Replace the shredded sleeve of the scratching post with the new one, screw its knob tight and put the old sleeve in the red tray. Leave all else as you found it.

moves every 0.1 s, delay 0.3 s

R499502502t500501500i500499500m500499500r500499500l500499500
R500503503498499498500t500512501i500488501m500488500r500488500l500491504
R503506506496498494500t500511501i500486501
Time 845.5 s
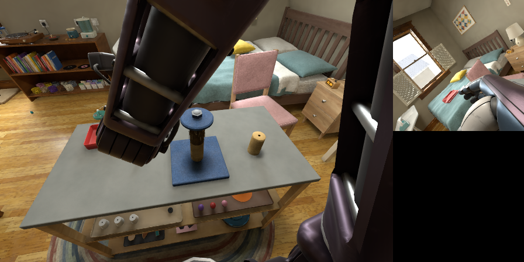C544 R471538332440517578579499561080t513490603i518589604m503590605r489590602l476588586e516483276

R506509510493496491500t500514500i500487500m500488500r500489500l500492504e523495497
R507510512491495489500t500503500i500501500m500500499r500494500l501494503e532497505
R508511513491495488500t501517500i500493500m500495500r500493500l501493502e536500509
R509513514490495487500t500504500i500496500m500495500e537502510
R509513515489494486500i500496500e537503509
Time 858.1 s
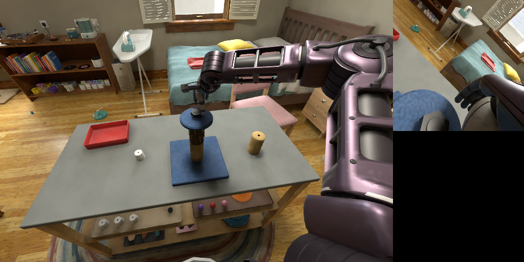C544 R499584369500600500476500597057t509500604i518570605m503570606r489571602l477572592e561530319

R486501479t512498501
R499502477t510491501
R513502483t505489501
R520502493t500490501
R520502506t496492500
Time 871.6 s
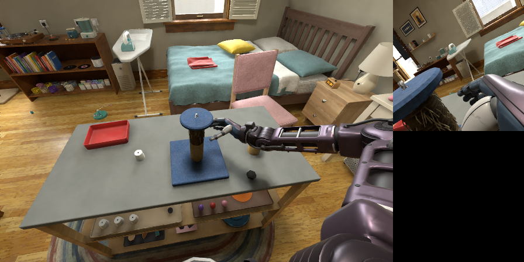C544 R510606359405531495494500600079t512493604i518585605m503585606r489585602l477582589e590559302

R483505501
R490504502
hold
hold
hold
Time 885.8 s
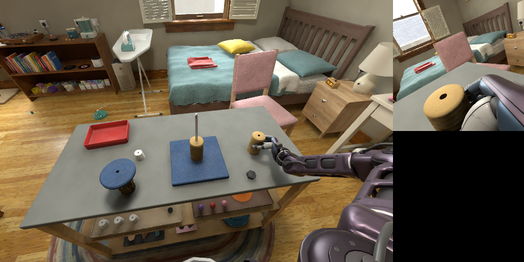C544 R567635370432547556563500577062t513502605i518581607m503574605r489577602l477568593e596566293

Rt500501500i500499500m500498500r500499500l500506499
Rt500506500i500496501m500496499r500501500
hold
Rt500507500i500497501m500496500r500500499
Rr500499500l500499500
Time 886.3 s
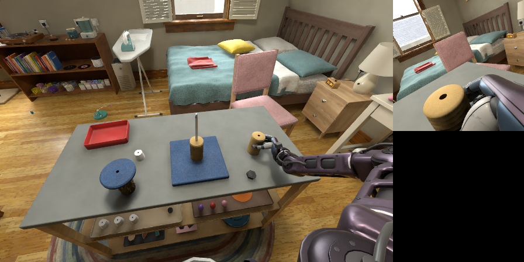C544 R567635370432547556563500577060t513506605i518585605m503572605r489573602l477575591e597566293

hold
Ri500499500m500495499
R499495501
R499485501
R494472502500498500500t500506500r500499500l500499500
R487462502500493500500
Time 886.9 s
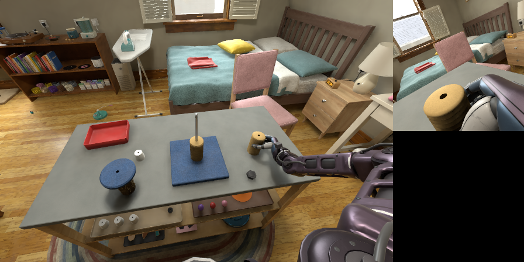C544 R567635370432547556563500577057t513508605i518582606m503572606r489573602l477574591e597566293

R478457502500488500500
R471458502500484500500
R467459502500482500500
R466459502500482500500
R472467502500486500500
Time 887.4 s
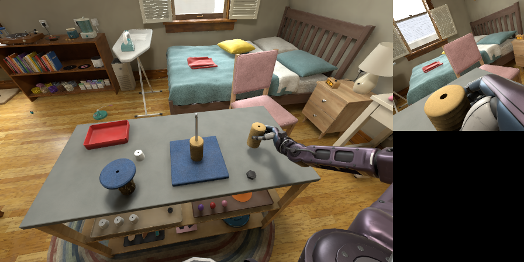C544 R560617370425547547553500585056t513508605i518582606m503572605r489572602l477573591e602560284

R481479501500491500500
R486486502500494500500
R487488502501495500500
R487489502501496500500
R488490501500496501500
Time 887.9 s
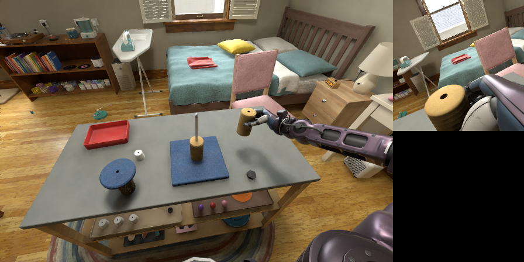C544 R547601370416547528531500595056t513508605i518582606m503572605r489572602l477573591e603558284

R489491501499496500500
R490492501500496500500
R491492500500497499500
R487487500500495499500
R477476500499489500500
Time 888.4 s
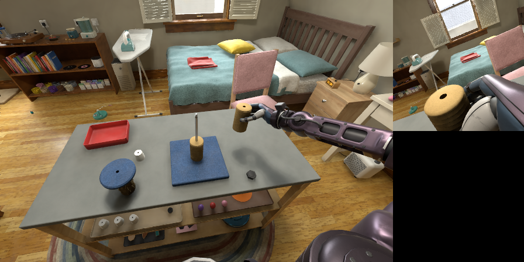C544 R542595370414546521523499597056t513508605i518582606m503572605r489572602l477573591e602558285

R469467499499485500500e500497499
R465464498500483499500
R463464496500483499500
R462465495500483500500
R461466495500484501500
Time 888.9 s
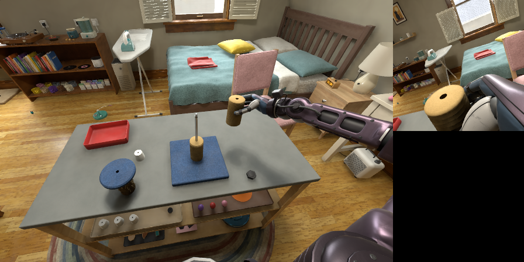C544 R532585368412546506507500600055t513508605i518582606m503572605r489572602l477573591e600557288

R459467493500484501500
R459471491500485500500
R458477488500486500500
R465487489500489500500
R478503494500494500500
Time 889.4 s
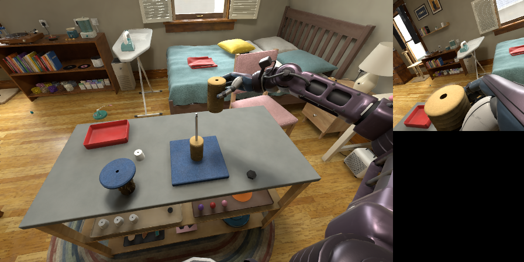C544 R510563363415547476473500596055t513508605i518582606m503572605r489572602l477573591e590554302

R491513498500497500500
R497511501
R499504502
hold
hold
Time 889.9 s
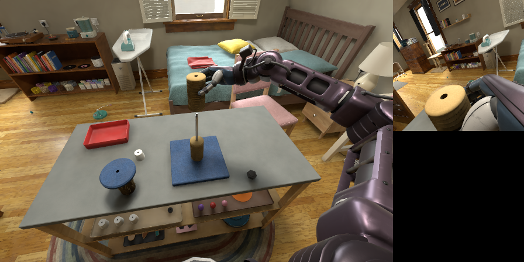C544 R498561358419547465460500592055t513508605i518582606m503572605r489572602l477573591e586554307

hold
hold
R499501503
hold
hold
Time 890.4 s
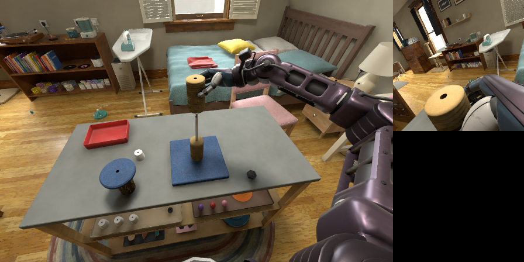C544 R498562358419547465460500592055t513508605i518582606m503572605r489572602l477573591e586554307

R499507503500500502500
R500514503500500503500
R500517503
R500517502
R499519501
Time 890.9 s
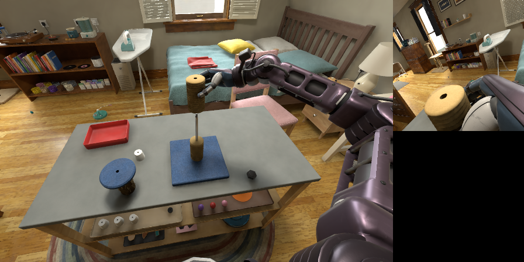C544 R498564358418546465460499592055t513508605i518582606m503572605r489572602l477573591e586556307

R499522501
R499526502
R499529503
R499530502
R499530502
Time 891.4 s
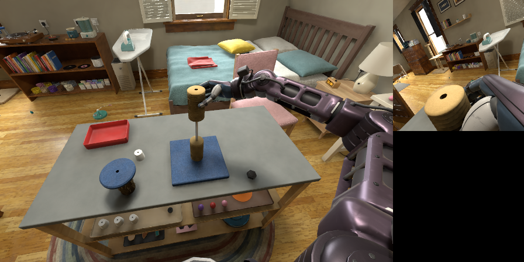C544 R498574358418545465460499592055t513508605i518582606m503572605r489572602l477573591e586560306

R499530502e508514489
R499531502e508517488
R499530502e507518488
R499528502e507516488
R499524502e507511489
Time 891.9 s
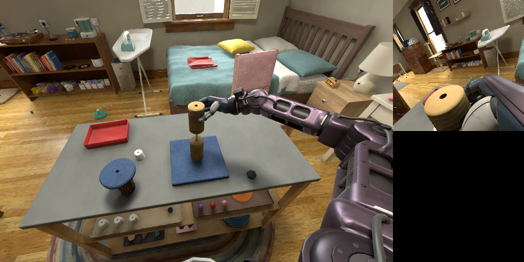C544 R498588358418545465460499592055t513508605i518582606m503571605r489572602l477573591e586567306

R499519502500501500500e507510489
R499511502
hold
hold
hold
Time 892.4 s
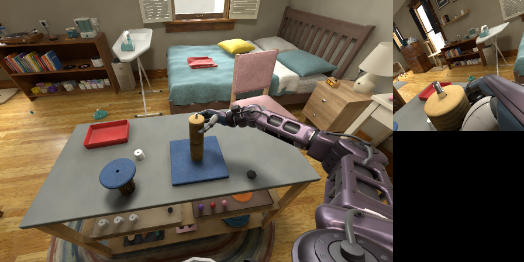C544 R498601358418545465460499592055t513508605i518582606m503571605r489572602l477573591e584578304

hold
hold
R498502502
Rt499505499i500499500m501496500
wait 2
Rt499506500i500499500m500495500r500499500l500499500
Rt500503500m500497500
R499501502t500500501i500501500m500501500r500501500l500501500
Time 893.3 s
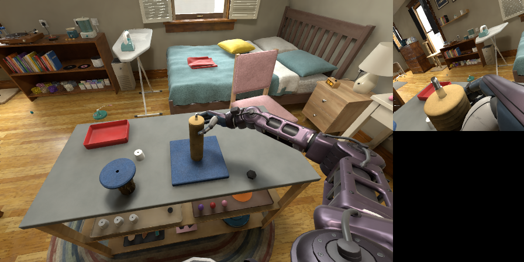C544 R498602358417545465461499592055t513508604i518581606m504571605r489572602l477573591e583579304

R500501502t500498500i500503500m500503500r500503500e510498491
R500501503t500496500i500505499m500504500r500505500l500505499e510500490
R505498505t500490500i500505499m500508500r500509500l500508498e511498490
R514493508i500501500
R522486512500500501500t500495500i500500499
R526476515499500503500i500496500
R514469511496500507500
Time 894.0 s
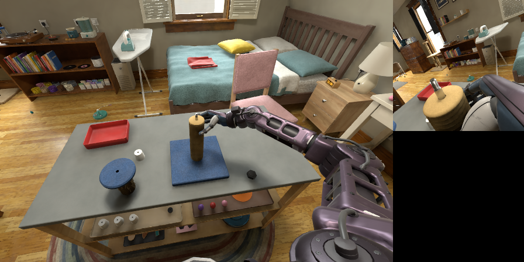C544 R499601359417545465461499592064t512503605i518584606m503576606r489577603l477578590e583580303

R490464503492500511500i500498500
R473463497490501514500
R467464495489502515500
R468466494488502515500
R469468494487502514500
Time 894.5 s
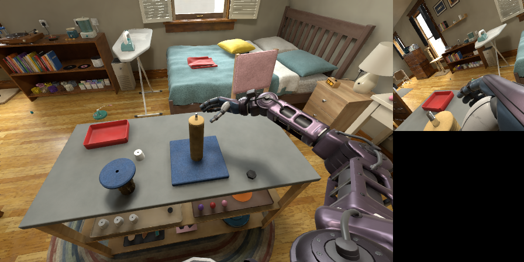C544 R506587363414534463461501592070t512498605i518581606m503581605r489581602l477582589e584577303

R471472495486502513500
R473477495486502511500
R474481495485503510500
R475486495484503509500
R477491495483503508500
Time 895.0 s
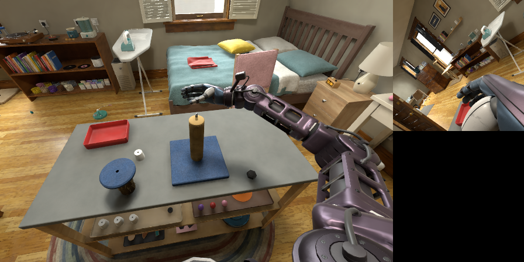C544 R489567359407502462463512592070t512498605i518580606m503581605r489581602l477582589e581576307

R478496495483503507500
R479502495483503505500
R480507494482503504500
R481511493482503503500
R482516493482502501500
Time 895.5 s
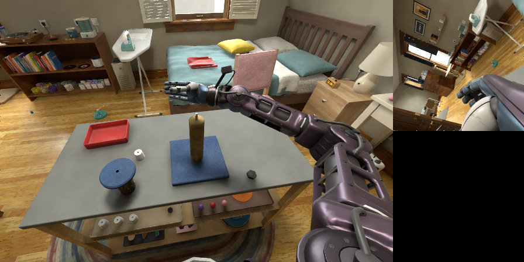C544 R477558355407477470464533587070t512498605i518580606m503581605r489581602l477582589e577572311

R483521492481502500500
R484525491482502499500
R485529490482502497500
R485533488482501496500
R487536486482501495500
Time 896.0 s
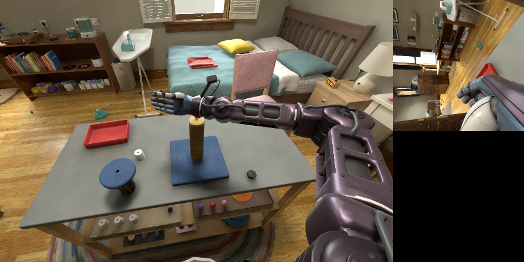C544 R467564350408464485465559573070t512498605i518580606m503581605r489581602l477582589e574561316

R487539484482501495500
R488540483483501494500
R490543481483501492500
R492544479484500491500
R493546477484500491500
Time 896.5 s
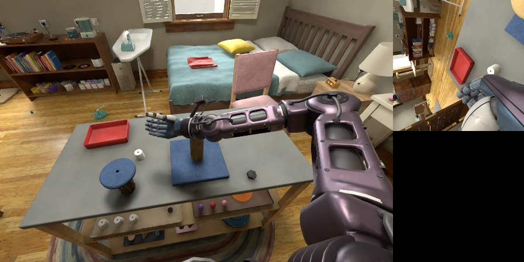C544 R460581343405468500472582549070t512498605i518580606m503581605r489581602l477582589e567556320

R495546477484500491500
R496546477484500490500
R493546476484499490500
R489542478486499491500
R484532485490500493500
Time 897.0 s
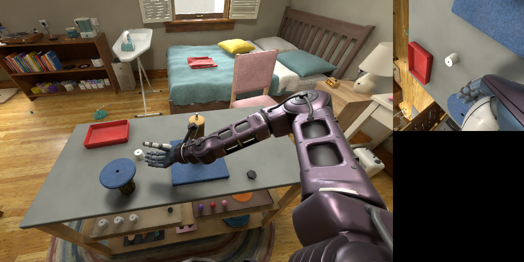C544 R457605331402484509486597522070t512498605i518580606m503581605r489581602l477582589e558558324

R479518494495500496500
R482508500498499498500
R490503501
hold
hold
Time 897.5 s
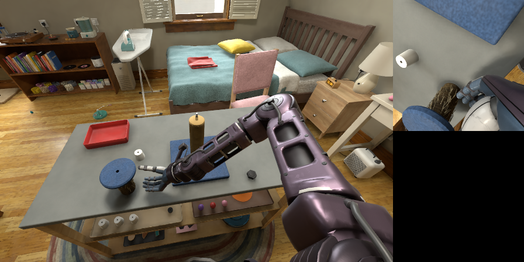C544 R451623321401499510499600501070t512498605i518581606m503581605r489581602l477582589e544562327

hold
R493501503t500510500i500489500m500488500r500489500l500491503
R487501504l500489503
R484501504t500510500i500490500m500490500r500489500l500490502
R484502503t500502500i500497500r500495500
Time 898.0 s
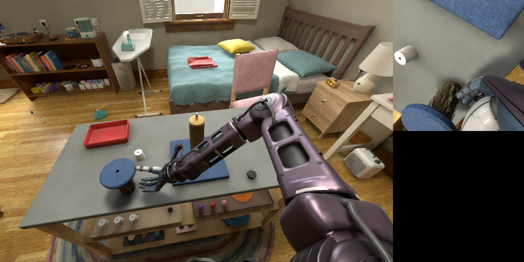C544 R449624321400500509500600500070t512498605i518581606m503581605r489581602l477582589e542562327

R485502503t500502500i500498500
R486502502t500502500
R491501502
Rt500503499i500497499m500498499
R498502501t501512498i500492499m500496499
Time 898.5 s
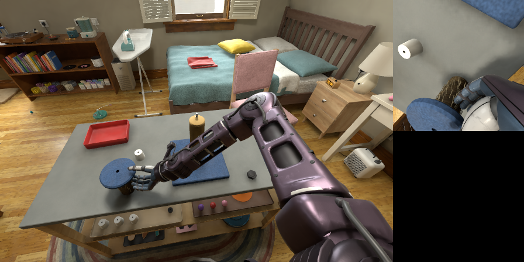C544 R442623322400500509500600500047t513508605i517569606m503568606r489568603l477569592e535562328

Rt500501500i500501500m500500499
Rt500497500i500503500m500501500
hold
Rm500501501
R498503501
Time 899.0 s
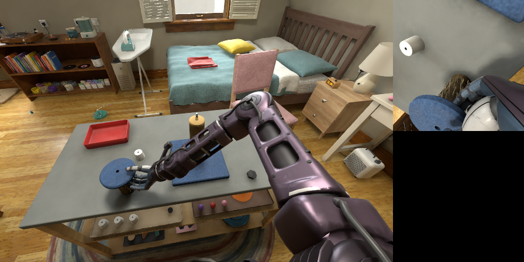C544 R440623322400500509500600500035t513517604i517563605m503566605r489568603l477569592e533561328

hold
hold
hold
Rt500505500i500495500m500495499r500495500l500496500
hold
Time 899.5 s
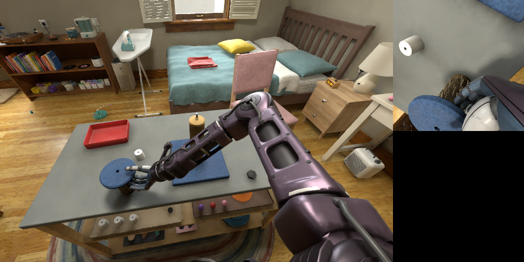C544 R440623322400500509500600500044t513511604i517568605m503568606r489568603l477569592e533562328

Rt500505500i500495500m500495500r500495500
Rt500504500i500496500m500496500r500494500l500497500
Rt500504500i500496500m500496500r500494500l500496500
Rt500504500i500496500m500495500r500494500
Rt500504500i500496500m500496500r500494500l500496500
Rt500504500i500496500m500496500r500494500l500496500
